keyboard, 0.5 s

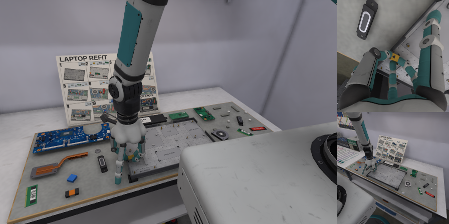R -102 460 458, 0 100 0, 99 0 12, 16, tips 0 -15 146, 100 -32 140, 10 15 147, -8 12 145, -95 -31 142. Base. Camera 501, 3 52 85, 100 -5 0

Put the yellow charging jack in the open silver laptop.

> d1 r17 x15
